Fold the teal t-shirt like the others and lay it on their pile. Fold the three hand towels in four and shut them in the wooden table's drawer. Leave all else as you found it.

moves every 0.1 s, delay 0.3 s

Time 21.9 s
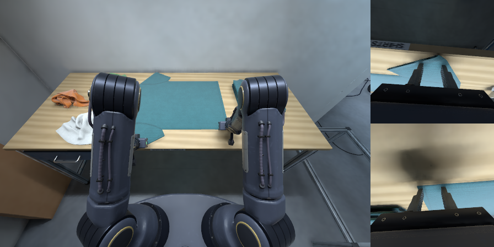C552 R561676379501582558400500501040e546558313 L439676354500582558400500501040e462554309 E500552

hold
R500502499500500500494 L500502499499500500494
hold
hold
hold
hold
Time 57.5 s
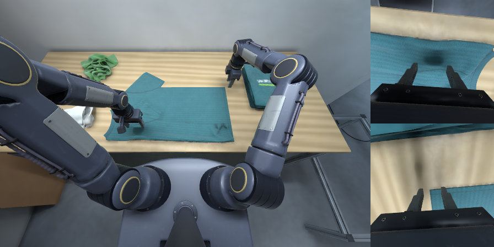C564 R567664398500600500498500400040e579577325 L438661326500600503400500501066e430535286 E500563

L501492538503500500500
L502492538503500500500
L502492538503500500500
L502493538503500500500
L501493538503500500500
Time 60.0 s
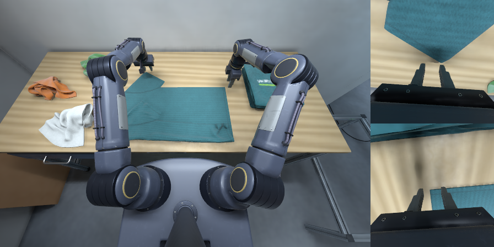C564 R567664397500600500498500400040e579577324 L442664429500593537400500501032e440582333 E500563

R497502498500500500503 L498501498
R495504498 L496504498
R491508497 L494508498
R489510495500499500500 L492510498499500500500
R488511494e499506503 L491510498498500500500
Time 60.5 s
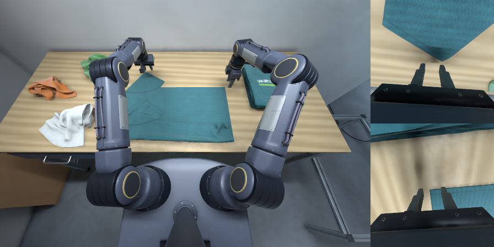C564 R567664397500600500498500400040e579577325 L442664430500593537400500501032e440583334 E500563

R488511495 L492510497
R490509496 L494508497499500500500
R493505497 L495505498
R496502498 L497502499
hold
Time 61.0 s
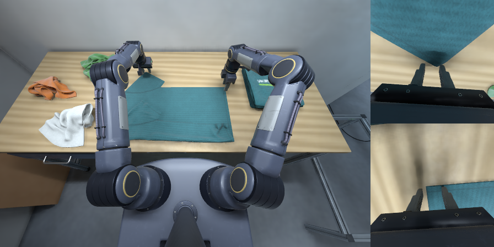C564 R561670395500600500499500400043e578579326 L438669429500594535400500501032e438587335 E500563

hold
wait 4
L501498499
hold
hold
hold
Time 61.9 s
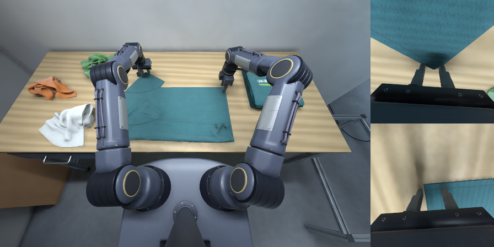C564 R559672395500600500499500400043e578579326 L437671429500594535400500501032e438588335 E500563

R500500499 L500500499
R500501499 L500501499
R501502499 L500503499
R501503499 L500503499
R501503499 L500502499
R500503499 L500502499
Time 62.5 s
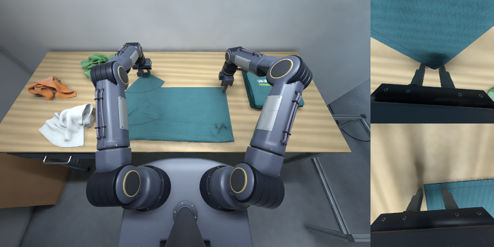C564 R559672395500600500499500400043e578579326 L437671429500594535400500501032e438588335 E500563

R501502499 L500503499
R501502499 L500503500
R501503499500500500495 L500504500
hold
hold
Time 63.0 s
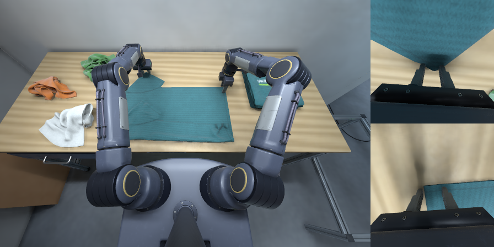C564 R560673395500600500499500400043e578580327 L437673430500594535400500501032e438590336 E500563

R500502500
R500502500
L499503498
R500502499501500500494
R500502498
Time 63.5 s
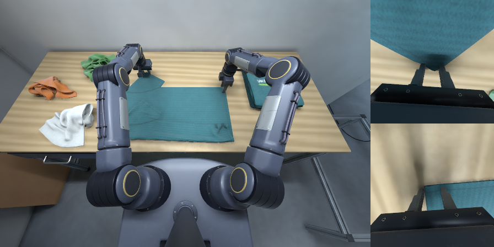C564 R560674395500600499499499400038e578581327 L437673430500594535400500501032e438591336 E500563

R500502498501500500495 L500503499500500501495
R500502497
R500502497501500500495 L500503498499500500490
R500502496 L500504498
R500502497500500500495 L500504498500500500496
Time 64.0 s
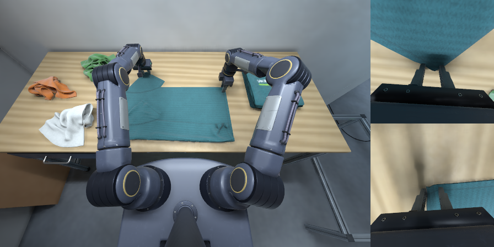C564 R560673395500600500499500400028e578580327 L437673430500594535400500501032e438590336 E500563

R500502496500500500500
R500502497500500500495 L500503498499500501495
R500502496 L501503498
R501502496500500500493 L501504498500500500493
R501502496500500500493 L501504498500500500493
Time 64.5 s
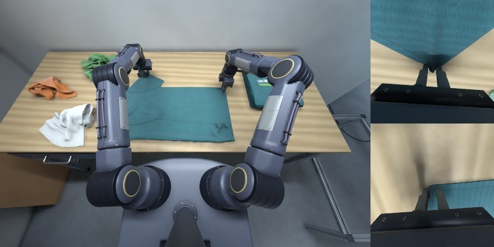C564 R560673393500600500499500400014e578579326 L437673430500594535400500501014e438590336 E500563

R500502496 L501504498
R500502493 L502503498
R500503493 L502503498
L502504498
R501502497500500500500
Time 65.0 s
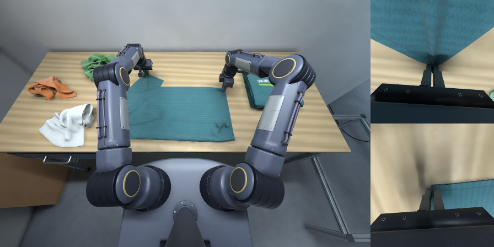C564 R560673392500600500499500400006e579578326 L438673430500594535400500501004e439590336 E500563

hold
R501503497
L502503498
hold
hold
hold
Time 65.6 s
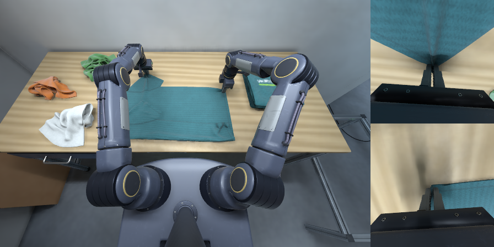C564 R560673391500600500499500400006e579577325 L438673430500594535400499501004e439590336 E500563

Re496501502
Re490497503
Re486495503
Re485495503
Re485496503
R501501498 L501499496500500500500
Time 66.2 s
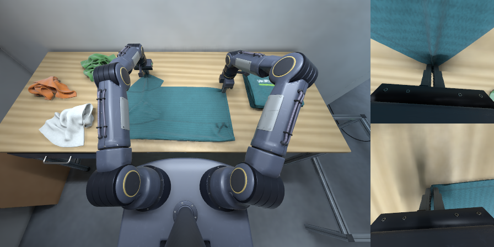C564 R560674391500600500499500400006e578576325 L438673430500594535400499501004e439590336 E500563

R501499497 L501493494501500500500
R501496496501500500500 L500483491503500500500
R501492495502500500500 L499473488505500499500
R501490495502500500490 L499471487505500499500
R500490496502500500500 L500472487505500500500
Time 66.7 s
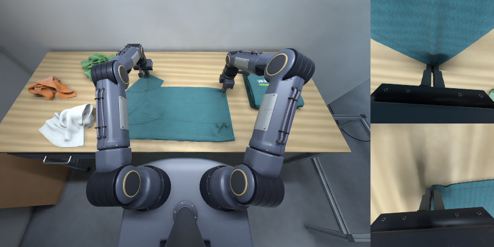C564 R560673390500600500499500400006e572572325 L438671429500593536400499501004e439588335 E500563

R500490496502500500500 L500473487505500500500
R501490496502500500500 L499473485504500500500
R500491494503500500500 L500474484505500500500
R500491494504500500500 L500475482507500500500
R500492493504500500500 L500477480508500500500
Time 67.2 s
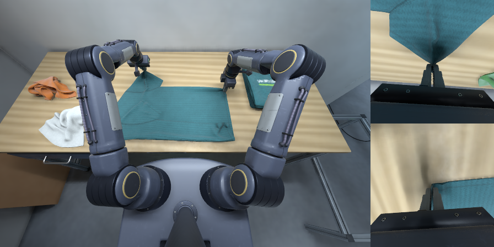C564 R560668388500600504499504400004e573567321 L438657422501589545400500501004e436569327 E500563

R501492493504500500500 L500479479508500500500
R501492493504500500500 L500480479507500500500
R500492492504500500500 L500478478507500500500
R500493492504500500500 L500479477508500500500
R500493492504500500500 L500481477508500500500
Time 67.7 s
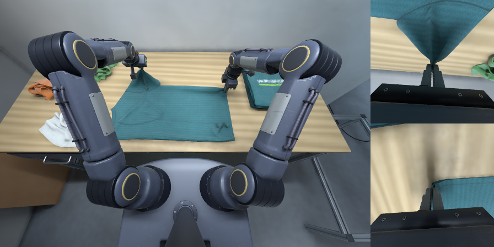C564 R560665386500600510499510400004e575561317 L438645414501583555400500501004e435554315 E500563

R500494492504500500500 L500482476507500500500
R500494491505500500500 L500484476506500500500
R500495491506500500500 L500486475506500500500
R500495491506500500500 L500487473507500500500
R500496490506500500500 L500488472506500500500
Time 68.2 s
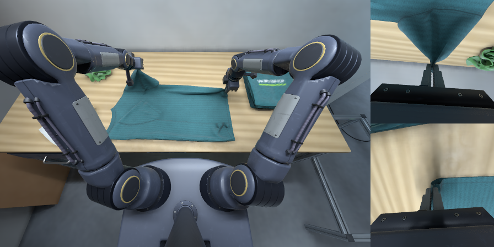C564 R560661382500599517499517401004e575555311 L438635402501575566400500501004e435542301 E500563

R500496490506500500500 L500488472506500500500
R500495490506500500500 L500488472506500500500
R500496490506500500500 L500489472506500500500
R500497490506500500500 L499490472506500500500
R500497490506500500500 L499493473506500500500
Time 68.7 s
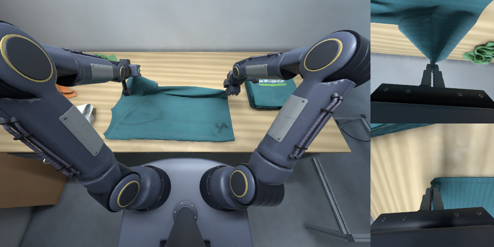C564 R560659377501596529499529404004e575550305 L437627387501566575400500501004e437535287 E500563

R500499490506500500500 L500498472
R500500490506500500500 L500503472499500500500
R500502490506500500500 L500507471497500500500
R499502490507500500500 L500509470497500500500
R499503490507500500500 L500510471496500500500
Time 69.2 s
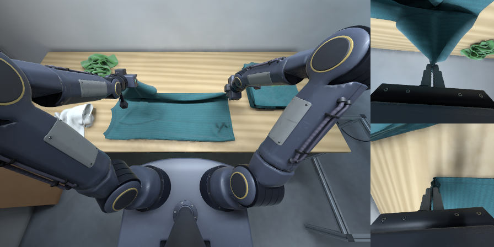C564 R560658373501592538499538408004e573545300 L437624374501559581400500501004e437530275 E500563

R499503489507500500500 L500511471496500500500
R500505489506500500500 L500511471496500500500
R500503489506500500500 L500511472497500500500
R500503490506500500500 L501513473496500500500
R500503491507500500500 L500516473495500500500
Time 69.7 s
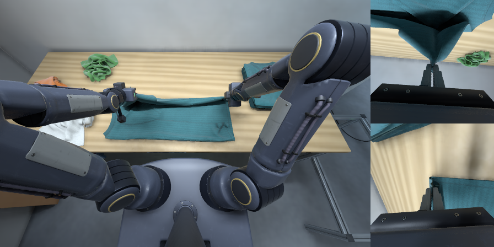C564 R560660367500587550499550413004e561541299 L437630357501564577400500501004e433529266 E500563

R501505492507501500500e465510510 L500519475493500500500
R501506492506501499500e470511510 L500521477492500500500
R501507493505500499500e476512511 L500523479492500500500
R501507492505500500500e480513512 L500524479491500500500
R500507493505500500500e483514512 L500525480491500501500
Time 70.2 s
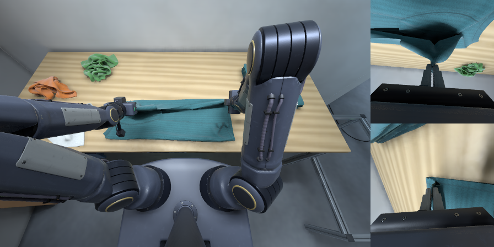C564 R560662362501580559499559420004e541543302 L437639343501571570400501501004e431529262 E500563

R500506494505500500500e485514512 L501526482491500500500
R500507494505500500500e489514512 L501527485491500500500
R500507495504500500500e492513511 L500527488492500500500
R500507496503500500500e493513510 L500529491492500500500
R500506497503499500500e494512510 L501529492492500500500
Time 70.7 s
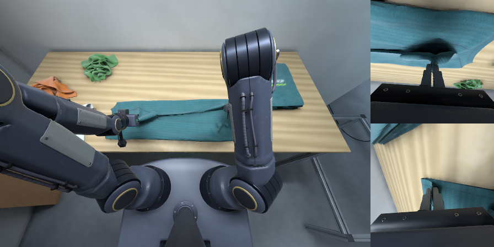C564 R560666359501575566499566425004e531550308 L437653333501582558400500501004e435530272 E500563

R501505498e495510508 L501523494493500500500
R501503498501500501500 L500515496495500500500
R500501498 L500508497
R500500498501500500500
hold
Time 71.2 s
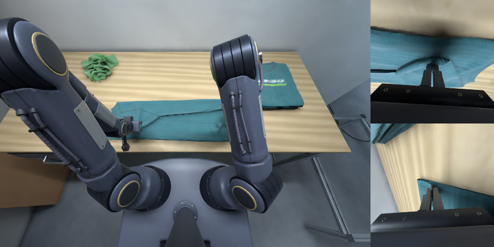C564 R560669358501572570500570428004e527556313 L437667329501589546400500501004e439536292 E500563

hold
R500498496
R500496493
R500495491
R500495492500501500500
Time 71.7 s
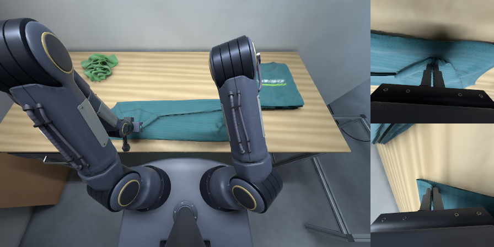C564 R560670357501571570499570429004e527557314 L437668329501589545400500501004e439538295 E500563

R501497495
hold
hold
hold
hold
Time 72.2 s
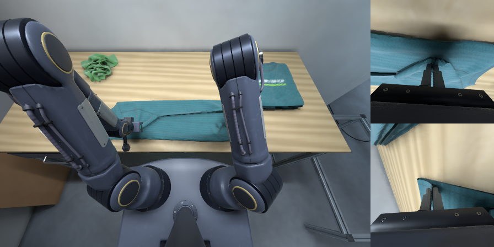C564 R560668354501571570499570429004e527555312 L437668329501589545400500501004e439538295 E500563

R500499499501500500516 L500499499500500500528
hold
hold
R500500499
hold
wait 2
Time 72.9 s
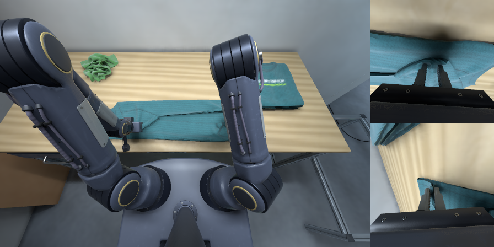C564 R560668354501571571499571429009e527555313 L437668329501589545400500501024e439538294 E500563

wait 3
R500494494499500500500 L500494497499500500500
R500489489497500500500 L500488495497500500500
R500483485495500500500 L500483494494500500500
R500481483493501501500 L499481496492500500500
R500482483490503502500 L499482499492500500500
R500486486488505503500 L499485503492500500500
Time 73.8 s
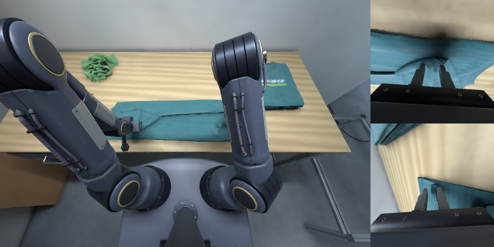C564 R560666352501572569499569428020e528552309 L437666328501590543400500501032e438535290 E500563

R500487489488506503500 L498488506492500501500
R499488489487507503500 L498489508493500500500
R499489489487507502500 L498490509493500500500
R500488489487507502500 L497490509492500500500
R500487489487507502500 L497490509492500500500
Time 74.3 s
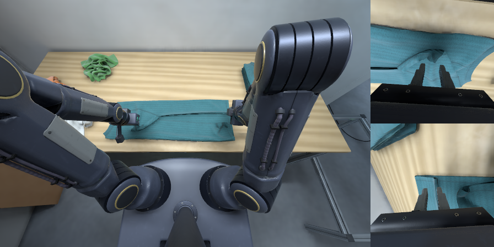C564 R560657345502583555491555417020e542535290 L436657329500596529400500501032e434531276 E500563

R501487489487506503500 L498490509493500500500
R499488489487506503500 L497491509493500500500
R498487488487507503500 L497490509492500500500
R497488488487506503500 L497490508492500500500
R498488489488506503500 L498490508493500500500
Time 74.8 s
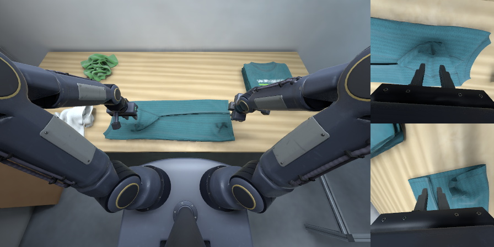C563 R559651339503594534478534408020e566532276 L435652334500599515400500501032e433532277 E500563

R499490491490505502500 L498492507495500500500
R499493493493503501500 L498495504496500500500
R499496496496502501500 L499497501
hold
hold
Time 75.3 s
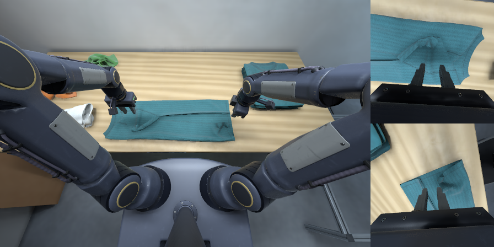C564 R558645334501599514467513406020e571532272 L433647339500600503400500501032e435533282 E500563

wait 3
L500500500
hold
L499500499
hold
hold
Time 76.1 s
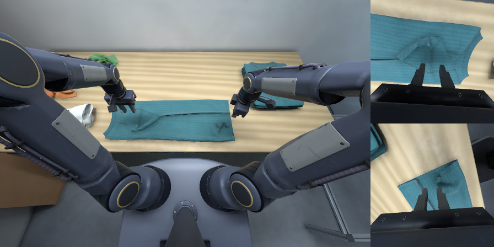C564 R558644333500600508465508407020e571532272 L433647339500600500400500501032e435533283 E500563

B500501500
B500510500
B499525500
R497499499 B498538500
L496501499 B498541500
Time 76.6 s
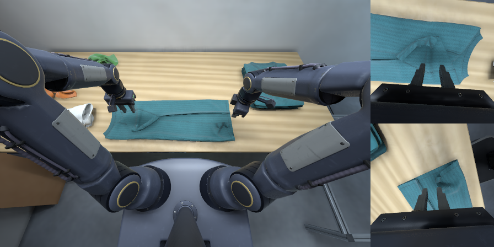C564 R558644333500600508465508407020e570532272 L433647339500600500400500501032e435533283 E500563

B499534499
B500520499
hold
hold
hold
